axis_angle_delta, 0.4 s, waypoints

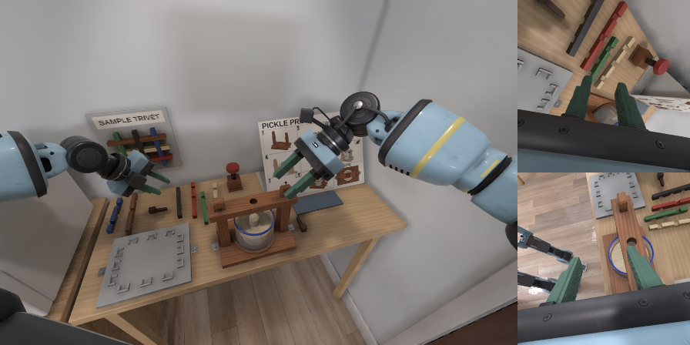R 512 38 272, -35 63 -69, 88 48 0, 59. L 534 404 167, 48 -31 -82, 67 -48 57, 32. Base. Camera 159 19 593, 75 17 -64, 22 -98 0

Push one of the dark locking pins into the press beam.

right position: 0.0 0.0 0.0
left position: 0.8 4.7 -4.2; rotation: -0.37 0.56 0.74 29.2
base: 0.0 0.0 0.0
